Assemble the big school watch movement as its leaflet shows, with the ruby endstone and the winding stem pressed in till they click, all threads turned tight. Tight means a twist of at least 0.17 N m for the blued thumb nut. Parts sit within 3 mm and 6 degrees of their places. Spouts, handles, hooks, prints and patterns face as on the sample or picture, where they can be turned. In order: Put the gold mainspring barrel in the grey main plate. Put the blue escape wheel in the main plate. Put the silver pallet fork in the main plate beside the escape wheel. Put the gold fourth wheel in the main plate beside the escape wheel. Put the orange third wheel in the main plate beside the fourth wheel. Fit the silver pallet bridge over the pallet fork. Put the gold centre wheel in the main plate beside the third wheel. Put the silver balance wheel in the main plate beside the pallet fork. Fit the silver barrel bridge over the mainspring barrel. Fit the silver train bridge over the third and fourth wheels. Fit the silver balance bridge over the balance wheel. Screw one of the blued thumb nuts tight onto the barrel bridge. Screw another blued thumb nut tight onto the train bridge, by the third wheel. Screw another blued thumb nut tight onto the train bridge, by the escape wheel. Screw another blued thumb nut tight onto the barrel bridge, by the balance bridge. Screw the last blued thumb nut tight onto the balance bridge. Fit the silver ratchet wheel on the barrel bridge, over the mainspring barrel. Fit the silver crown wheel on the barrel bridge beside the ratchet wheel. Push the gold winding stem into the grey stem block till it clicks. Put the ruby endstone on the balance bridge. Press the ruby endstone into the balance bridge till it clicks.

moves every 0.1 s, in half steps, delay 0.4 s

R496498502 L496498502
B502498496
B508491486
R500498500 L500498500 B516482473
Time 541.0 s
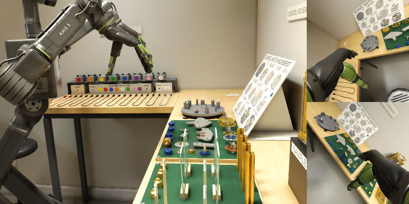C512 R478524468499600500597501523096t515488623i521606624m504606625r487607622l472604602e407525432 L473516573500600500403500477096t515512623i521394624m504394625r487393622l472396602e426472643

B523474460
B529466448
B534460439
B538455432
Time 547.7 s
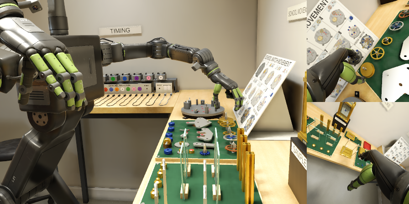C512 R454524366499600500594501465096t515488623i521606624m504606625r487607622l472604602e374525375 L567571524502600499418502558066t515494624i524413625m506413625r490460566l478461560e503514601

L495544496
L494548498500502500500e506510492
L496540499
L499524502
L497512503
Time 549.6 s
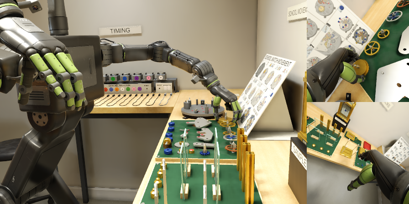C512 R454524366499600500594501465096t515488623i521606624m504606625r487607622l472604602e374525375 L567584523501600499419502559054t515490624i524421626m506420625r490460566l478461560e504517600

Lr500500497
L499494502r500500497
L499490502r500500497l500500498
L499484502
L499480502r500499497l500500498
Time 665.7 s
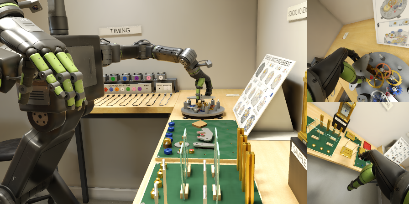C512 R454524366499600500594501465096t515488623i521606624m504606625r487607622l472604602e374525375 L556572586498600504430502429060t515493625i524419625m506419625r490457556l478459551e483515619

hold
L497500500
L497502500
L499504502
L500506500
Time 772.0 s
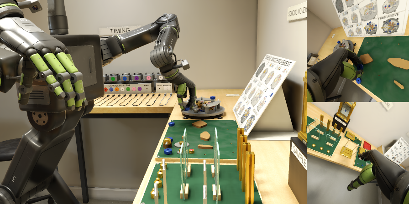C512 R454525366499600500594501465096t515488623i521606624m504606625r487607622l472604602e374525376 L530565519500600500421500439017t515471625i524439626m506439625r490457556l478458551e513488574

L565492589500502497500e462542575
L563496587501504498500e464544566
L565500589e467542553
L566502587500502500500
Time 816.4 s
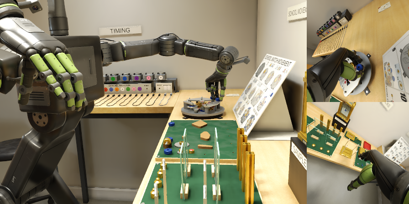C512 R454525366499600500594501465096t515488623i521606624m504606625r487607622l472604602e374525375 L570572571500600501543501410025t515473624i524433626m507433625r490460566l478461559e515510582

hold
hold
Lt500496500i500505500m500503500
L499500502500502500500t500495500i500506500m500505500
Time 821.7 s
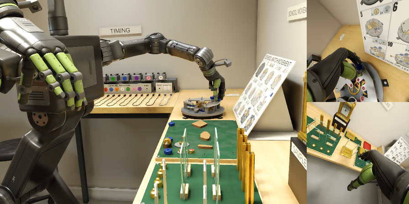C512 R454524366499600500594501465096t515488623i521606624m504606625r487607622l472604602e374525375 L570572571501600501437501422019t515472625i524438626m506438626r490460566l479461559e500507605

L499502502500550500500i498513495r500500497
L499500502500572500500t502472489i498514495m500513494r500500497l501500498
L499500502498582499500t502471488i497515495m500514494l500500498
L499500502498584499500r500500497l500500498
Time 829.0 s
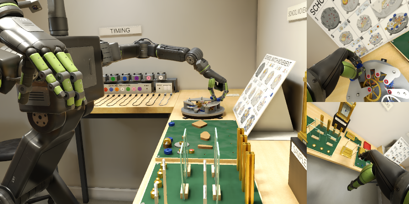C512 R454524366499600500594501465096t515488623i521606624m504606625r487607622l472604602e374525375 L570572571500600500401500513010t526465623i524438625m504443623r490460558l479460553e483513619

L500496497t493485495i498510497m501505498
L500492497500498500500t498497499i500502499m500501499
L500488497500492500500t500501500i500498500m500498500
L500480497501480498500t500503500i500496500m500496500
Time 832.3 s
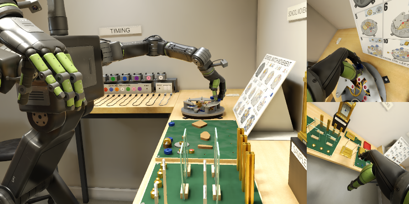C512 R454524366499600500594501465096t515488623i521606624m504606625r487607622l472604602e374525375 L570572571500600501420501441015t518468624i523437626m506439624r490460561l479460555e494510611

L500500503498554499500
Lt489475489m500512495r500499499l500499499
L499498504501504498500t488475489i498511496m500512494r500499499
hold
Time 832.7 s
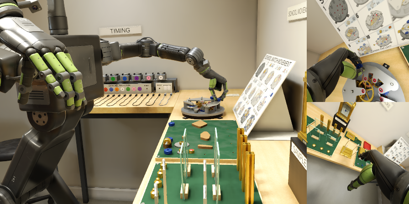C512 R454524366499600500594501465096t515488623i521606624m504606625r487607622l472604602e374525375 L570572571499600501400499498011t524466623i524439625m505439624r490460558l479460553e485513618

Lt487476489m501513494r500499499
hold
Lt487475489i498510497m500516493r499499499
Lt494481493i499507498m500513495
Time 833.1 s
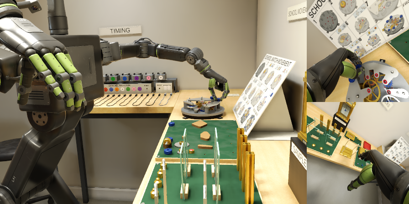C512 R454525366499600500594501465096t515488623i521606624m504606625r487607622l472604602e374525375 L570572570500600500401500515009t523464623i524442624m505439624r490459557l478459551e484513618

L500496510502496501500t496493498i500502499m500505498r500499500
L500490513500492503500t501501500i500498500m500499500r501500500
L500484510500480500500t500503500i500496500m499497500
L499478507500466500500t499504499i499496499m500496499r500501500
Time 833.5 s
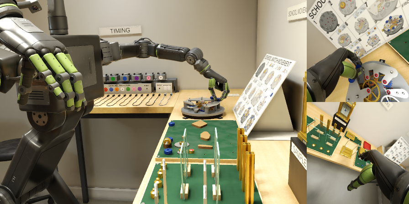C512 R454525365499600500594501465096t515488623i521606624m504606625r487607622l472604602e374525375 L570572569501600500401501515008t522464623i523444624m506437625r490458556l478459551e484513619

L499484504500448500500i499498499
L497494500502432501500t498503500i500497500m500499500r500501502l500501501e534486474
L498498499502422501500t495503501i500496501r500500504
L500496500500420500500t494503501i500496501m500500501r500501503l501502505
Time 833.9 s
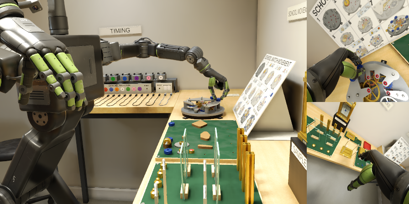C512 R454524366499600500594501465096t515488623i521606624m504606625r487607622l472604602e374525375 L570570571500600500400500505016t524468624i524439625m506435625r491458556l478459551e484513618

L500500500500420500500t495503501r500501506l500501504e555488452
L499502502502426501500t497502500l500501503
L497508500502452501500t498501500r500500504l500500502
L497518500i500499500
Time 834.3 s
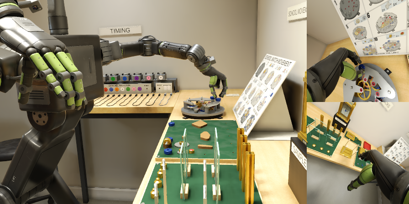C512 R454524366499600500594501465096t515488623i521606624m504606625r487607622l472604602e374525375 L570569571501600500414500448023t519472624i524435625m506433625r491459560l478460553e493510612

Lr499500502l501500502
hold
Lr500500501l500500502
hold
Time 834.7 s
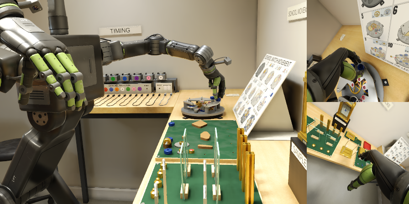C512 R454525366499600500594501465096t515488623i521606624m504606625r487607622l472604602e374525375 L570571570500600501438501421025t516473624i524433625m506433625r491460564l478461557e500509605

Lt500496500i500503500m500505500l500500501
hold
Li500503501m500505500
L499500502500502500500t500501500i500504500m500505500
Li500505500m500501500
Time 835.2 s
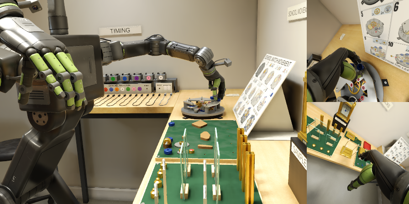C512 R454524366499600500594501465096t515488623i521606624m504606625r487607622l472604602e374525375 L570571571500600501438501422026t515474624i524433625m506433625r490460566l478461559e500509605

Li500506500
L497500500500504500500t500493499i500502499m500504498
L497500500500514500500t501482495i498507497m500509496r500500497l500500498
L497502500498526499500t502473491i498512495m499514494l501500497
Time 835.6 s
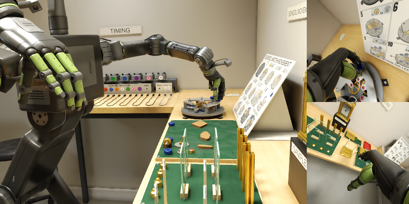C512 R454524366499600500594501465096t515488623i521606624m504606625r487607622l472604602e374525375 L570571571500600501437501422019t515472624i524437626m506438626r490460566l478461559e500509605

L497502500498550499500t502479493i498511496m500511495r500500497
L499500502500572500500r500500497l501499497
L500500500500584500500t499476491i498513495m500511495
L500500497498586499500t496473489i498516494m499511495r500500497l500500498
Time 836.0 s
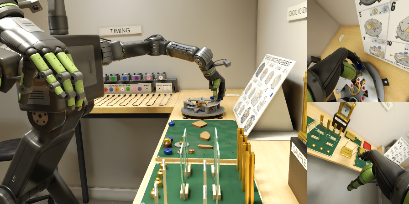C512 R454524366499600500594501465096t515488623i521606624m504606625r487607622l472604602e374525375 L570572571500600501434501425017t516470624i524438625m506439625r490460565l478461559e499510606

L500500497498584499500t493472488r500500497l500500498
L501498496498576499500i497517494l500500498
L501498496500548497500i496518493m501507497r500499497l500499498
Lt491474489i496519493m501506497l500499498
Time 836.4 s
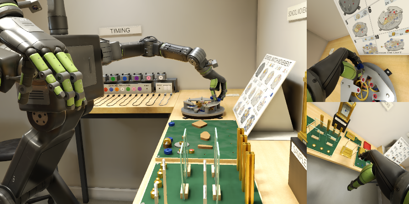C512 R454524366499600500594501465096t515488623i521606624m504606625r487607622l472604602e374525375 L570572571500600501407500463014t522469624i524437625m506442624r490460561l479460555e490511614

L501496493
Lt488474489m500505497r499499499l500499499
Lt495481493i498515495m500505498
L499496494t497493498i500505499m500502499r500499500
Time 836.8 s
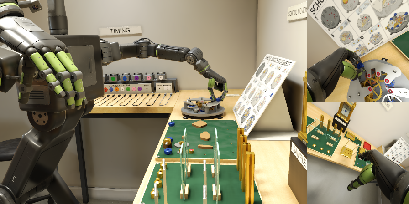C512 R454524366499600500594501465096t515488623i521606624m504606625r487607622l472604602e374525375 L570572572500600501401500514011t524468623i524436626m505446623r491459558l479460552e483513619

L499494494t500501500i500499500m500499500r501501501l500501501
Lt500503500i500496500m500497500
L498490493t499504500i500495500m500496500
L499480494
L497472497t500501500i500499500
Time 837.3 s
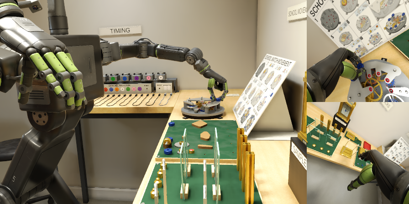C512 R454524366499600500594501465096t515488623i521606624m504606625r487607622l472604602e374525375 L570572572500600501401500514014t524469624i524436626m505444624r490458557l478458551e483513619

L497472500i500501500
L499474502t496500501i500502500m501495501r499501502l500500502
L499484502t494500501m501494501r499499504l500501503
L499494502t493500501r499500505
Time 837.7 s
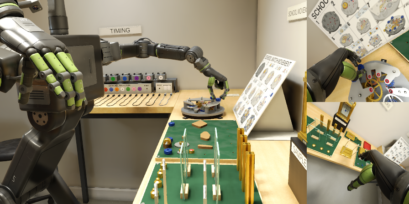C512 R454524366499600500594501465096t515488623i521606624m504606625r487607622l472604602e374525375 L570569571500600500401500515022t524473624i524431626m505440624r491459557l478459552e483513619

Lt495500500l501502503
Ll501502503
L497498497t499503500i500498500m500497501r500500502l501501503
L487498487500494500500t499503500r500500502
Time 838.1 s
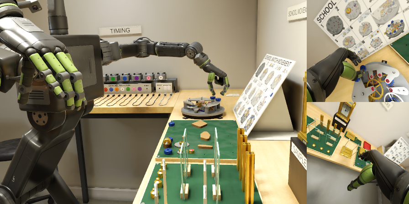C512 R454524366499600500594501465096t515488623i521606624m504606625r487607622l472604602e374525375 L570566571500600500401500514024t518473625i523433626m506435625r490459561l478460555e483512619

L473496473500486500500r500500502
L457496458499480502500r500500502l500499501
L444496445499474502500
L435498434500468500500l500499501
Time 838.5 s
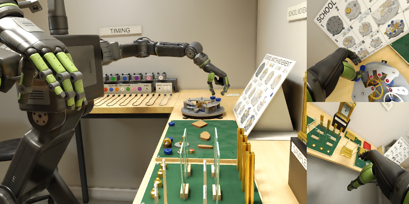C512 R454524366499600500594501465096t515488623i521606624m504606625r487607622l472604602e374525375 L569565570500600500401500514026t516474624i524432626m506433625r490460564l479462558e483512619

L430500431500466500500
L429502432500466500500
L425504434500466503500
L424508435500468503500e557490451
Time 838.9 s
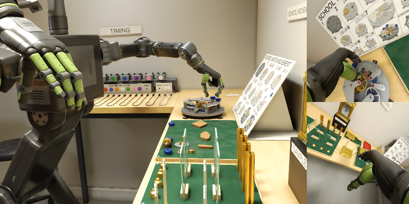C512 R454524366499600500594501465096t515488623i521606624m504606625r487607622l472604602e374525375 L558565558501600500400501493029t515475624i524431626m506431626r490460566l479461559e485512618

L424510438499468502500e562488439
L421514441500468500500e565492432
L419520444500470503500e565504424
L419522444500472503500e565498411
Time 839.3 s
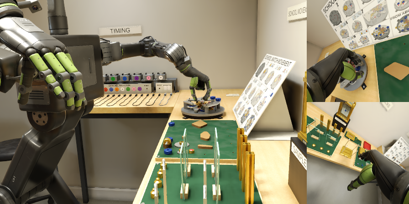C512 R454524366499600500594501465096t515488623i521606624m504606625r487607622l472604602e374525375 L542566544501600500405501469029t515475624i524431626m506431626r490460566l479461559e495511610

L419524447500472503500e562484398
L430522453499474502500e550474397
L442524463499480502500e536478408
L465524479499488502500e521490442
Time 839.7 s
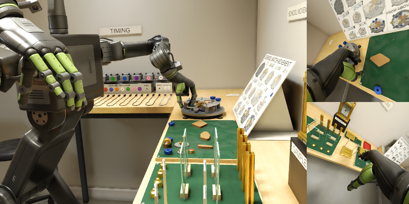C512 R454525366499600500594501465096t515488623i521606624m504606625r487607622l472604602e374525376 L527569532501600499413501451029t515475624i524431626m506431626r490460566l479461559e505510599

L485522496499494502500
L497514503
hold
L499500502
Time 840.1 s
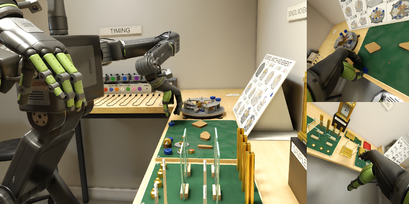C512 R454525365499600500594501465096t515488623i521606624m504606625r487607622l472604602e374525375 L513575523501600499422501438029t515475624i524431626m506431626r490460566l479461559e516507578

hold
L499500502
L499512502502500501500
L500526503
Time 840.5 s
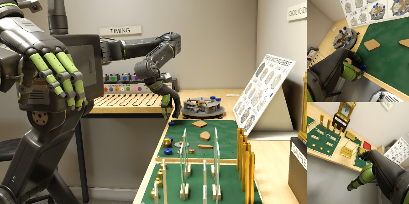C512 R454524366499600500594501465096t515488623i521606624m504606625r487607622l472604602e374525376 L512577523501600499423500436029t515475624i524431626m506431626r490460566l479461559e517508575

L500530503
L499524502
L499512502
hold
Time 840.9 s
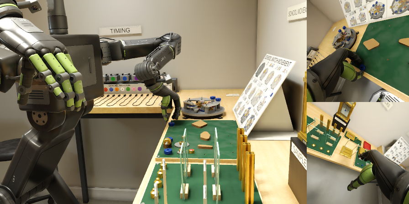C512 R454525366499600500594501465096t515488623i521606624m504606625r487607622l472604602e374525376 L512579522500600499423500436029t515475624i524431626m506431626r490460566l479461559e518508574

hold
Lt500495500i500507500m500506500
hold
Lt500495500i500507499m501506499
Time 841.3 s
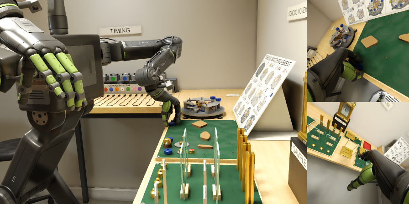C512 R454525366499600500594501465096t515488623i521606624m504606625r487607622l472604602e374525376 L512584522500600499423500436029t515475624i524431626m506431626r490460566l479461559e518512573

Lt500495500i500507499m501506499
Lt500499499i500502499m500501499
Lt500494498i500503499m500502499r500500499l500500499
Lt501490497i499504499m499503498r500500497l501500497
Li499504499
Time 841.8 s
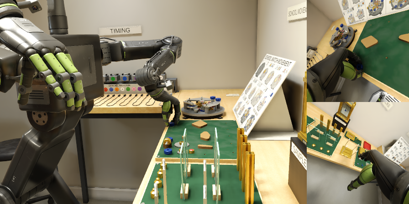C512 R454524366499600500594501465096t515488623i521606624m504606625r487607622l472604602e374525376 L512584522500600499423500436020t515472625i524437626m506437626r490460566l479461559e518512573

Lm500504499r500500497l501499497
Li499505499r500500497l501500498
Ll500500498
L497492503r500500497l500500498
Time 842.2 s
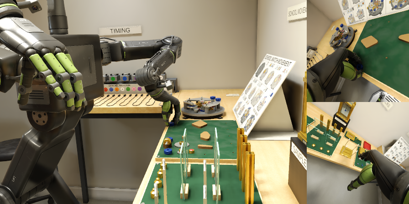C512 R454525366499600500594501465096t515488623i521606624m504606625r487607622l472604602e374525376 L512584522500600499423500436018t515471624i524438625m506438625r490460565l479461558e518512573

L497488503
L500484503r500499497l500499498
L500482503
L499480502
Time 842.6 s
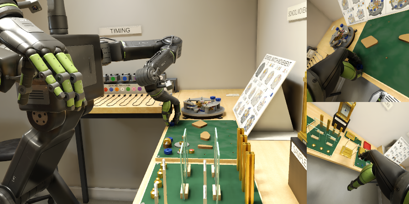C512 R454524366499600500594501465096t515488623i521606624m504606625r487607622l472604602e374525376 L512584522500600499423500436017t515471624i524439626m506438626r490460561l479460555e518511573

L499484502i499505498r500499498l500499498
L499490502
hold
L499498504r499499499
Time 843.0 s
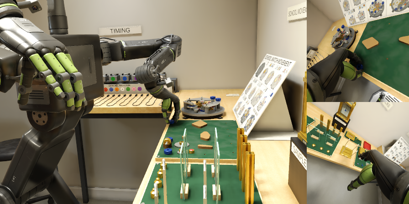C512 R454524366499600500594501465096t515488623i521606624m504606625r487607622l472604602e374525376 L512580522500600499423500436017t515471624i524439626m507438626r490459558l479459553e518509574

hold
L500496503e500490497
L502486504500496500500e500472497
L509472508498492499500e495462503
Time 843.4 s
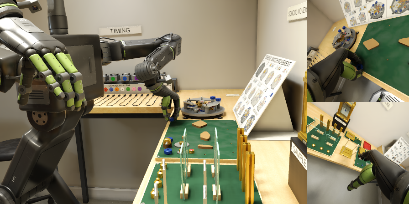C512 R454525366499600500594501465096t515488623i521606624m504606625r487607622l472604602e374525376 L512579522500600499423500436017t515471624i524439625m507438625r490458556l478459551e518509574

L523466519500480500500e491466521
L536466529500470500500e486464527
L543464535500466500500e483462527
L548462536500464500500e483470530
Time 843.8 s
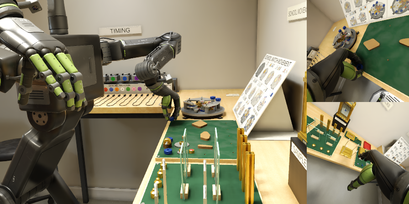C512 R454524366499600500594501465096t515488623i521606624m504606625r487607622l472604602e374525376 L512577523500600499424500435017t515471624i524439625m507438625r489458556l478459551e517504574

L548464536500464500500e484476526
L546470535500464500500e485470519
L546474535500464500500e488478511
L546478535500466500500e491490514
